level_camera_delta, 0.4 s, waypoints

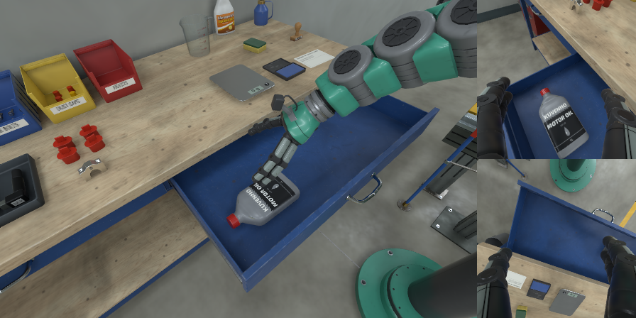R 468 222 610, 0 100 0, -45 0 -89, 126, tips 0 -75 146, 12 74 147, -12 74 147. L 24 386 351, -72 69 -7, -8 2 100, 126, tips 0 75 145, 12 -74 147, -12 -74 146. Camera 649, -4 76 65, 100 5 0

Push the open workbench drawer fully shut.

R500500500500500500500 L612547411495538470500i500500500m500500500
